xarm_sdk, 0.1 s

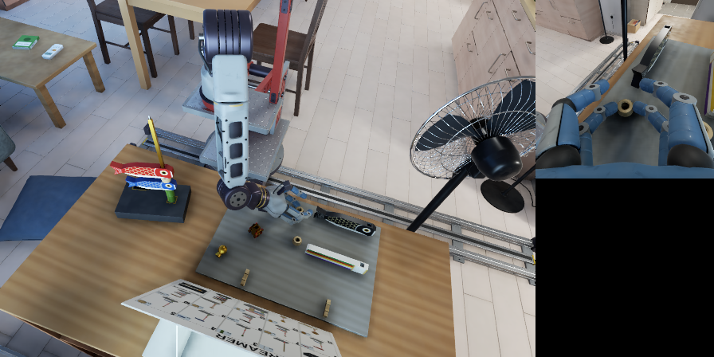R 671 415 43, -43 75 -50, 87 49 -1, 42, tips 19 -29 147, 18 29 147, -18 19 144, -18 -18 144. Base. Camera 1245 403 854, -62 -12 -78, -30 95 9
arm.set_servo_cartesian([671.2, 414.8, 42.6, -179.2, -59.8, 118.9])
arm.set_gripper_position(281)
arm.move_thumb(18.5, -28.9, 146.6)
arm.move_index(18.4, 28.8, 146.6)
arm.move_middle(-18.4, 19.0, 143.9)
arm.move_ring(-18.4, -18.2, 144.2)
base.move(0.0, 0.0, 0.0)

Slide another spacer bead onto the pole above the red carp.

arm.set_servo_cartesian([671.2, 414.8, 53.6, -179.2, -59.8, 118.9])
arm.set_gripper_position(284)
arm.move_thumb(18.5, -29.4, 146.5)
arm.move_index(18.4, 29.1, 146.5)
arm.move_middle(-18.4, 14.2, 142.4)
arm.move_ring(-18.4, -13.3, 142.6)
base.move(0.0, 0.2, 0.0)
